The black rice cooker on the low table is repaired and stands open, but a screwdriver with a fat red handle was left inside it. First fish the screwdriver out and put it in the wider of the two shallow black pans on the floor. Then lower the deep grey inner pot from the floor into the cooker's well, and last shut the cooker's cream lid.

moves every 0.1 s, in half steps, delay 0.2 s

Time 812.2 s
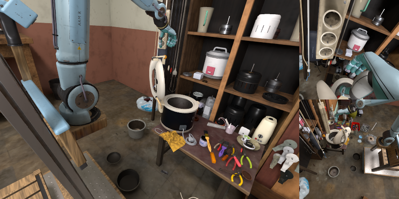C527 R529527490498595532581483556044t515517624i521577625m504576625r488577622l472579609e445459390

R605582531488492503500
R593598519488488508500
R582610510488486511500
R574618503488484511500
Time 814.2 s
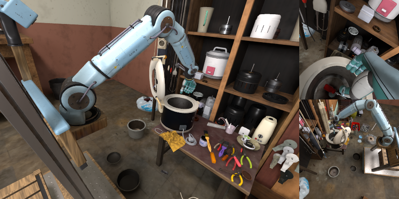C527 R568604493478597506565510575044t515517624i521577625m504576625r488577622l472579609e507496414

hold
hold
R497494499
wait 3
R497500499500498500500
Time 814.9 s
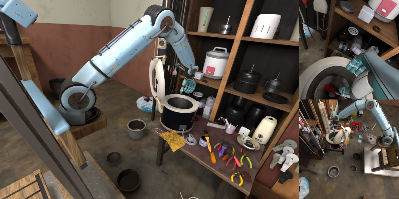C527 R568604493478597506565510575044t515517624i521577625m504576625r488577622l472579609e507496414

R489520498498496501500
R482546495497492502500
R477576494495488503500
R474598493497488502500
R475614495497488502500
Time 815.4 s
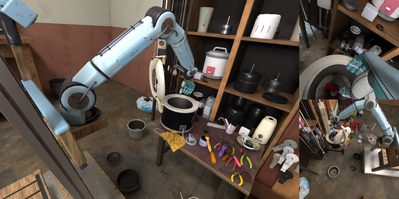C527 R566610492476597504562512577044t515517624i521577625m504576625r488577622l472579609e509499414

R475626495497490499500
R481630496499492498500
R486626497
R492612498501496497500
